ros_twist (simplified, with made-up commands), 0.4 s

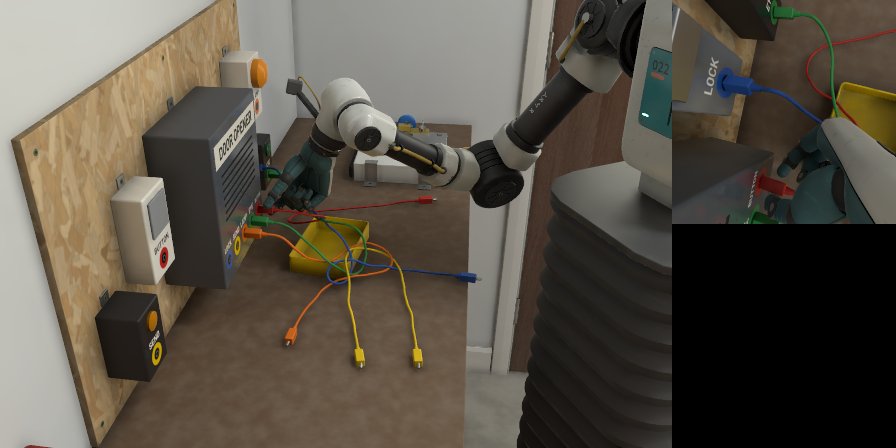R 518 -388 125, 80 18 -57, -36 -61 -70, 10, tips 15 29 125, 15 64 125, 7 44 74, -10 40 66, -22 39 59. Base. Camera 792 683 700, -30 -82 -49, -93 35 -2

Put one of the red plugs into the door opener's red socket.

twist: {linear: {x: 0.007, y: -0.004, z: 0.001}, angular: {x: 0.00, y: 0.00, z: 0.00}}
gripper: {position: 0.009}
thumb: {thumb_x: 0.000, thumb_y: 0.000, thumb_z: 0.000}
index: {index_x: 0.000, index_y: 0.000, index_z: 0.000}
middle: {middle_x: 0.000, middle_y: 0.000, middle_z: 0.000}
ring: {ring_x: 0.000, ring_y: 0.000, ring_z: 0.000}
little: {little_x: 0.000, little_y: 0.000, little_z: 0.000}
cmd_vel: {linear: {x: 0.000, y: 0.000}, angular: {z: 0.000}}
